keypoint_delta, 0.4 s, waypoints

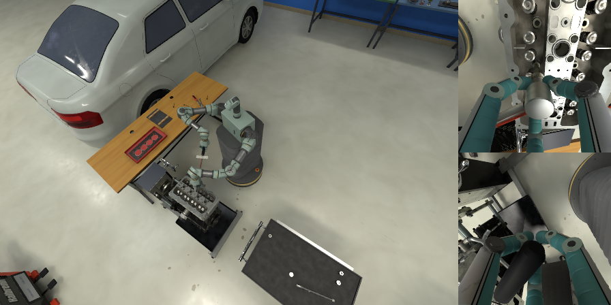R -383 1611 965, -19 97 -13, 98 18 -10, 4, tips 0 -10 146, 9 5 147, -9 5 147. L -410 1546 555, -11 98 -15, -7 -16 -98, 15, tips 0 21 146, 12 -5 145, -12 -6 145. Base. Camera 2515, -7 87 49, 100 9 0

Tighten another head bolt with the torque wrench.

R500506499504501499495500500t500503499i500500499m500495499 L500506498499499490500502513t501465478i470526469m526521477 B500500500
